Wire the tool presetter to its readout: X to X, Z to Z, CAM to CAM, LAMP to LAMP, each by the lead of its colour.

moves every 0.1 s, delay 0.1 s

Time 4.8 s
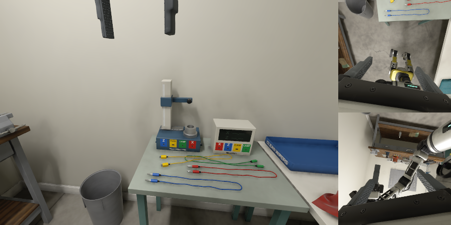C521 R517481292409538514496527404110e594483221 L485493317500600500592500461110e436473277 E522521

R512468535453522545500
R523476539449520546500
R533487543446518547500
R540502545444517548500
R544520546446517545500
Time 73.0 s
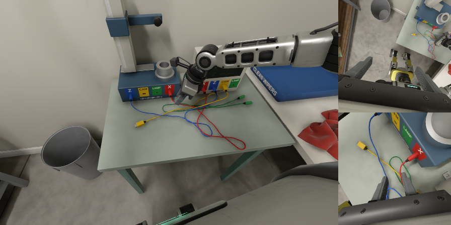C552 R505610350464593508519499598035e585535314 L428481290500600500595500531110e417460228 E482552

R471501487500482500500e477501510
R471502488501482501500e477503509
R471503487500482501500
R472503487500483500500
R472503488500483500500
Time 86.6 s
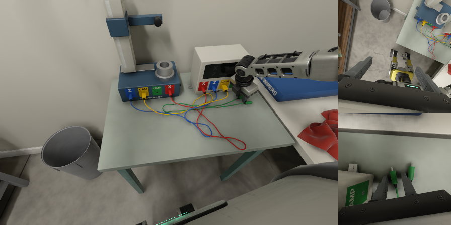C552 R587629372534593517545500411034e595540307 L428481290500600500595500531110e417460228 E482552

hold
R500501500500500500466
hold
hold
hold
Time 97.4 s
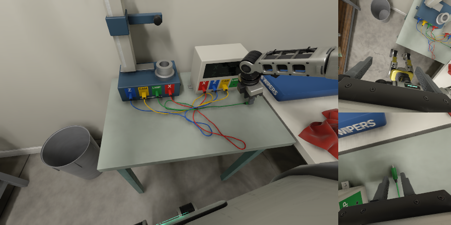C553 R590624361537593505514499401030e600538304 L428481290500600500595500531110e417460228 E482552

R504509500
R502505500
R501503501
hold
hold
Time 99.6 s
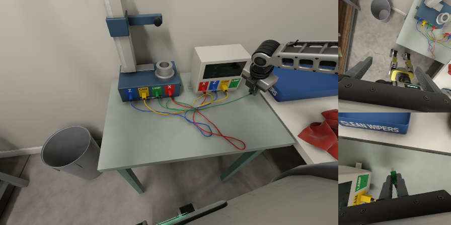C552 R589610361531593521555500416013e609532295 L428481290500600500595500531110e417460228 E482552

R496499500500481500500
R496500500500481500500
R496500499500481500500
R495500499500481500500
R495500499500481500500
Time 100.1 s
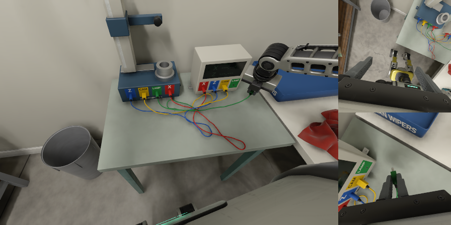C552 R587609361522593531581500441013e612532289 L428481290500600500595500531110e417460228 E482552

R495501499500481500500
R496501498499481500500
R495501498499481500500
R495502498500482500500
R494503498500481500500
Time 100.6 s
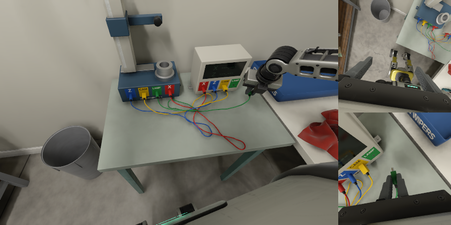C552 R584610360510593536596500474013e615532285 L428481290500600500595500531110e417460228 E482552

R494504498500481500500
R494505498500481500500
R494508500500482500500
R495515505500486501500
R495520511500491500500e492501517
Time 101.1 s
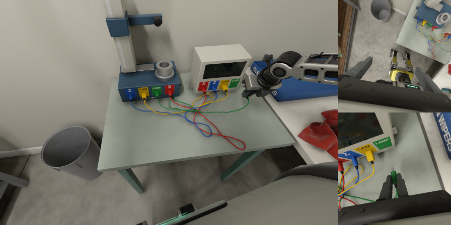C552 R581613360497593537600500508013e616532283 L428481290500600500595500531110e417460228 E482552

R497517514500495500500
R498508515
R499505507
hold
hold
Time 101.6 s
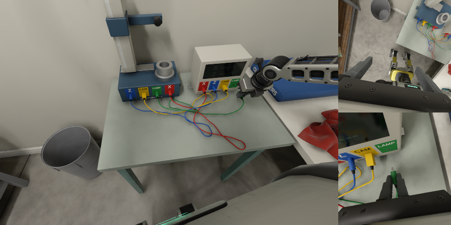C552 R580619366495593537599500514013e612533290 L428481290500600500595500531110e417460228 E482552

hold
R500499508
R499499515
R497499519
R497500519
R498500516
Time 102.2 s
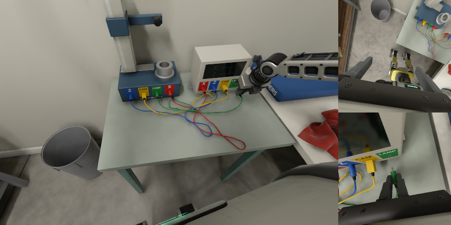C552 R579619371495593537599500514013e609533293 L428481290500600500595500531110e417460228 E482552

R499500512
R499500508
R499500505
R499500505
R499499505
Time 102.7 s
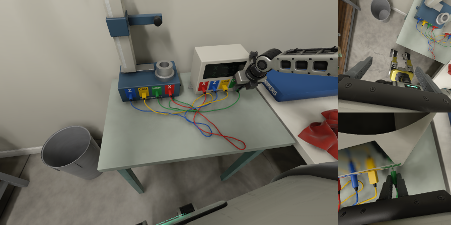C552 R578619377495593537599500514013e606534298 L428481290500600500595500531110e417460228 E482552

R500499506501501500500
R499499509502501500500
R499498511
R499498514503500500500
R499498515
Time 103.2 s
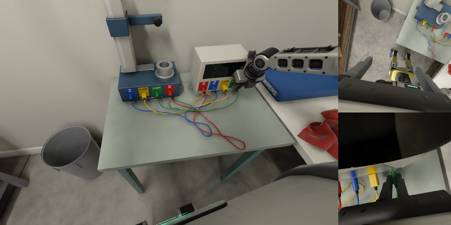C552 R578619379495593536599500514013e604535300 L428481290500600500595500531110e417460228 E482552

R499497514504500501500
hold
R499497513
R500498508503500500500
R501499502502500500500
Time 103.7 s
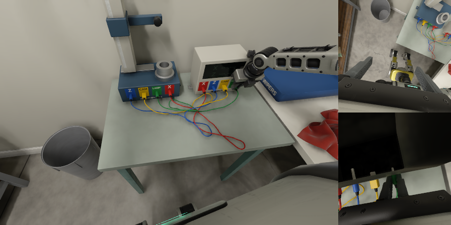C552 R578619380495593536599500514013e603535301 L428481290500600500595500531110e417460228 E482552

R501499500501500500500
R501499499
hold
hold
R500499499500500500518
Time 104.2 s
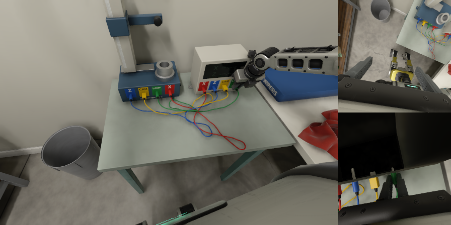C553 R578619379495593537599500514013e604535299 L428481290500600500595500531110e417460228 E482552

hold
hold
hold
R501497499
R501490496
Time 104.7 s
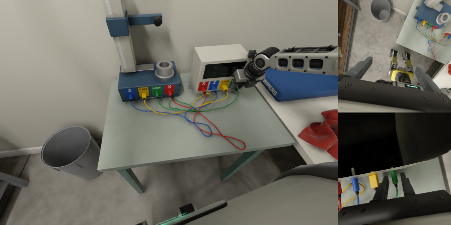C552 R578619379495593537599500514031e604535299 L428481290500600500595500531110e417460228 E482552

R501482492500499500510
R501475487501498500500
R502469482502495500500
R502466478502491501500
R502466475503489501500
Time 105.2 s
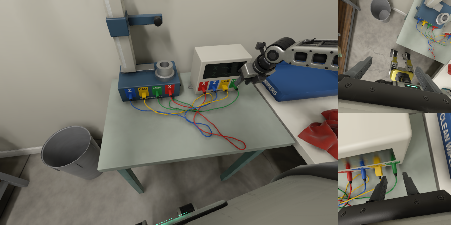C552 R579606372493592539598500520041e611531291 L428481290500600500595500531110e417460228 E482552

R502466474503488501500
R502465474503487501500
R502465475503487502500
R502470478503489502500
R501478483502492501500
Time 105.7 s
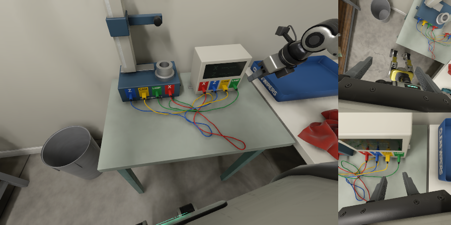C552 R580587358481589541591500541041e621529273 L428481290500600500595500531110e417460228 E482552

R500487490501495501500
hold
hold
R500501500
hold
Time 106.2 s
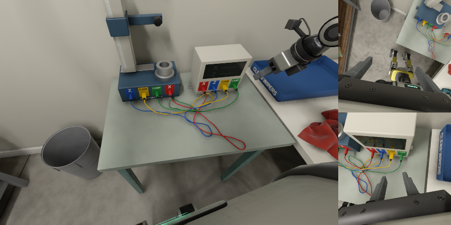C552 R580582355478588542588500547041e622530266 L428481290500600500595500531110e417460228 E482552

hold
hold
hold
hold
hold
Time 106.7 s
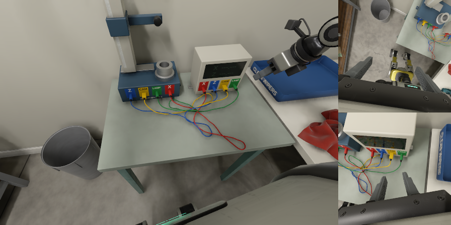C552 R580582355478588542588500547041e622530266 L428481290500600500595500531110e417460228 E482552

done
